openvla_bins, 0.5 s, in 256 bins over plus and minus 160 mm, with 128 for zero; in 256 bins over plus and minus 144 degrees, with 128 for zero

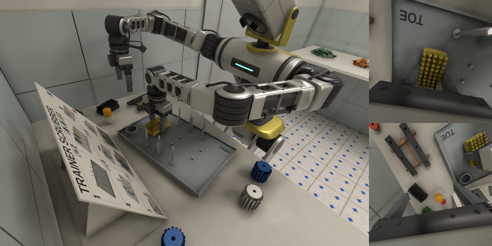R -246 -165 749, -7 79 61, 55 54 -63, 110. L -108 8 737, -7 79 61, 76 44 -47, 47. Base. Camera 511, 7 -79 -61

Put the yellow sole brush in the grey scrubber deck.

128 128 128 128 128 128 255 127 134 133 128 128 128 86 128 128 128
